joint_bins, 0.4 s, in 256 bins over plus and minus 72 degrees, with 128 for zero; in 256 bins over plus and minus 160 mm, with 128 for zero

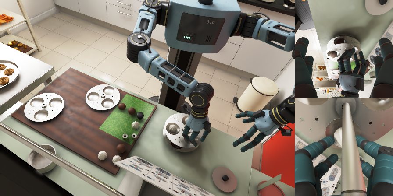R joints 86 11 -93 70 -98 71 110, 570 25 100, 20 17 -97, -65 76 0, 29, tips 18 -23 131, 19 23 131, -19 19 130, -19 -19 130. L joints 108 34 -115 67 -48 78 9, 566 172 190, -10 -37 -92, 97 -26 0, 112, tips 19 66 131, 19 -66 131, -19 -66 131, -19 66 131. Torso joints 672. Base. Camera 973 -187 776, -65 -1 -76, -12 99 9

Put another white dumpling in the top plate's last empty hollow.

127 128 128 127 128 127 127 67 128 125 129 128 132 129 128 128 128 128 127 128 128 128 128 128 128 128 128 255 128 128 128 128 128 128 128 128 128 128 128 128 128 128 128 128
